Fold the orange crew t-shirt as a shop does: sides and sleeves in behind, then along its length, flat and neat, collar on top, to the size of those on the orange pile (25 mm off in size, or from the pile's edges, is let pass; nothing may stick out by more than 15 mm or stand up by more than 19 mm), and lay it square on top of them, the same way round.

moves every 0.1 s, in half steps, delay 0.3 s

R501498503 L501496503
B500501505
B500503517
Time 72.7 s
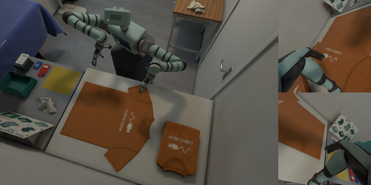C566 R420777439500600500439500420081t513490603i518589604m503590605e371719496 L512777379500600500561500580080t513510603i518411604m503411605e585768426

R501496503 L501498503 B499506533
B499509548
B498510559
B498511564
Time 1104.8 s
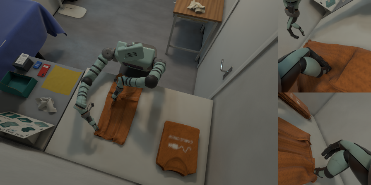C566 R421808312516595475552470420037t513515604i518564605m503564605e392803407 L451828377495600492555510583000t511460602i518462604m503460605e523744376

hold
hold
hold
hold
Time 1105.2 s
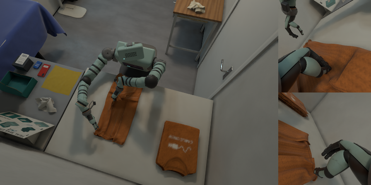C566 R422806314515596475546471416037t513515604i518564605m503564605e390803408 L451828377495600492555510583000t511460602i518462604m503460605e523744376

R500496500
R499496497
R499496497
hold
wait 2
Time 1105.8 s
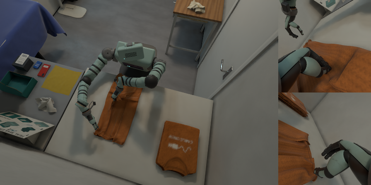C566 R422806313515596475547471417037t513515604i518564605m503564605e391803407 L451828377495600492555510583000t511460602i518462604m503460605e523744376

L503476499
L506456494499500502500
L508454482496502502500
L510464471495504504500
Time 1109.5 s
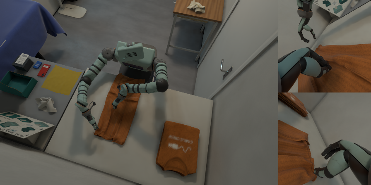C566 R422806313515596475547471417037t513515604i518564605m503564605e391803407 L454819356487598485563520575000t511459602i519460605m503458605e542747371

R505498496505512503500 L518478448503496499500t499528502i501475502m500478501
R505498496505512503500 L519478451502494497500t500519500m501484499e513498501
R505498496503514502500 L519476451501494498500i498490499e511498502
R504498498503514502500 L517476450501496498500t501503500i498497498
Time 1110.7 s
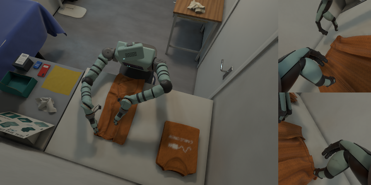C566 R424809308505598482524482405040t513513604i518566605m503565605e396798403 L463810323493599491555511583041t511488604i519434606m503434606e548749369

R508504491505514503500 L506498437502494497500
R506508490508516502500 L504504437504496498500
R508518486509516501500 L495516440504498498500
R509524484509516501500 L490526441
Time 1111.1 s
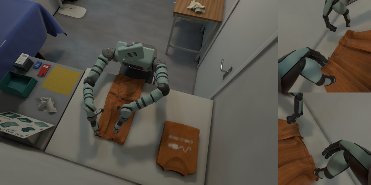C566 R425811305502599488513488402040t513513604i518566605m503565605e401795400 L465811308496600494552507585040t513487605i518434606m504434606e544755366

R506526485511516502500 L489528443501498498500
R506520490508514502500 L493522457501500498500
R505508499 L497510482500500500500
hold
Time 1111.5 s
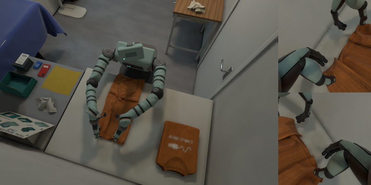C566 R427816301501600495501495400040t513513604i518566605m503565605e408793397 L463815294498600498551503586040t513487604i518434606m504434606e535765363

hold
hold
hold
hold
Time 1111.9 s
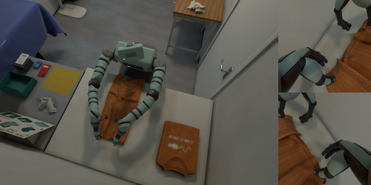C566 R427818300500600498497498400040t513513604i518566605m503565605e413791395 L462818289499600499551502586040t513487604i518434606m504434606e528772363

R500498507 L502498508
hold
L500496507
hold
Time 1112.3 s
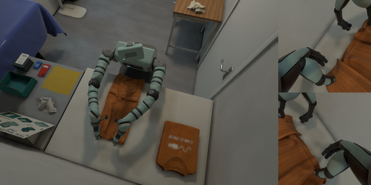C566 R427818300500600498497498400040t513513604i518566605m503565605e413791395 L462818289499600498551502586040t513487604i518434606m504434606e528772363

hold
R499506502503500499500t500498500i500502500m500502500 L503506502501500498500t500502500i500498500m500498500
R499514497505500499500t500497500i500503500m500503500 L505514499504500498500t500503500i500497500m500497500
R499518497 L506518497504500498500
R501516498504502500500 L505518499504500498500
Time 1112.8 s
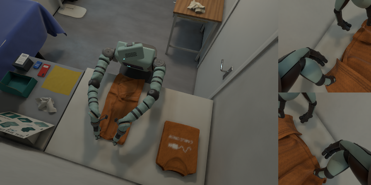C566 R427818300500600498497498400040t513513604i518566605m503565605e412792395 L462818290499600498551502586040t513487604i518434606m504434606e528771363

R500514500504502500500 L503516502504502498500
R501514503504500500500 L503514502504500498500
R501516505504500500500 L501516503
R500514507504500500500 L502514504501500498500
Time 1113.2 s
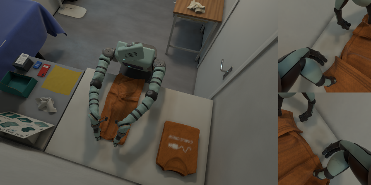C566 R427822299501600501496501400045t512510604i518568605m503568605e418790394 L463822288501600501551499586045t513489604i518432606m504432606e525775363

R499506509 L504508505
hold
hold
R501498510
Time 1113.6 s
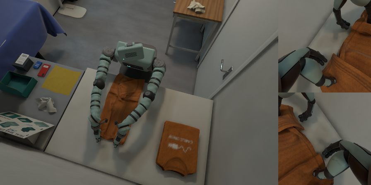C566 R426827298501600506496506400046t512510604i518568605m503568605e425787392 L463826288502600504551495586045t513489604i518431606m504431606e521779364

L502496508t500501500
hold
hold
hold
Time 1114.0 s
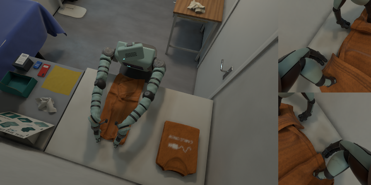C566 R426827298501600506496506400046t512510604i518568605m503568605e426786392 L463827287503600504551495586045t513490604i518431606m504431606e520780364

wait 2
L506496510
hold
R502496513 L504494509
hold
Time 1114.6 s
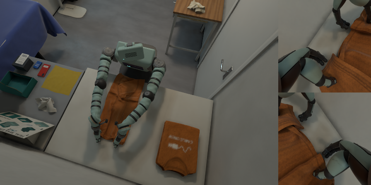C566 R427827297500600506496506400046t512510604i518568605m503568605e427786392 L463827288503600504551495586046t513490604i518431606m504431606e521780364

hold
hold
R502500513 L503502506
R500504512 L503506506
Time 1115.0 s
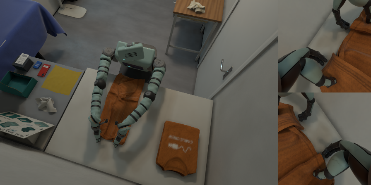C566 R427827298500600506496506400046t512510604i518568605m503568605e426786392 L463827288503600504551495586046t513490604i518431606m504431606e522779364

L503506506
R501498510 L503504506
R503498511 L503504506
R503500511 L502504508
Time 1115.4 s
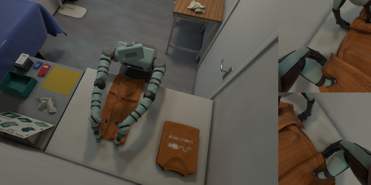C566 R426828298500600506496506400046t513510604i518568605m503568605e425788392 L463828288503600504551495586046t513490604i518431606m504431606e522779364

R501502510
R499502509 L503502506
hold
R501502510 Li500501499
